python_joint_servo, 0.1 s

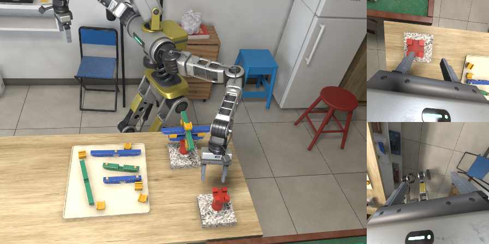R joints 133 57 -111 108 -64 98 -131, 387 -259 343, 0 0 -100, 0 -100 0, 110. L joints 73 121 -83 84 92 -65 22, 168 739 205, 17 29 -94, 85 -53 -1, 66. Torso joints 393. Base. Camera 751 1262 1204, -44 -58 -69, -84 53 10
right.servo_j([2.319, 0.988, -1.939, 1.883, -1.113, 1.710, -2.290])
right.gripper.move(0.110)
left.servo_j([1.267, 2.119, -1.441, 1.458, 1.602, -1.142, 0.389])
left.gripper.move(0.066)
torso.move(0.393)
base.move(0.000, 0.000, 0.000)

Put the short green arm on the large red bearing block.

left.servo_j([1.271, 2.139, -1.420, 1.587, 1.608, -1.141, 0.334])
left.gripper.move(0.034)
